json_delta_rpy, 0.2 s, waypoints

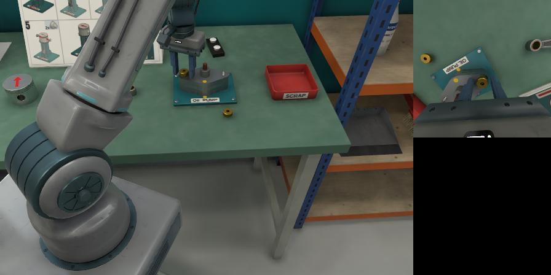R 562 54 70, 0 0 -100, -4 100 0, 38. Base. Camera -134 -303 625, 64 26 -73, 38 -92 0

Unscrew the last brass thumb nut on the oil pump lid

{"arm": {"position": {"x": 0.0, "y": 0.5, "z": 0.5}, "rotation": {"roll": -0.1, "pitch": 0.2, "yaw": -28.1}}}
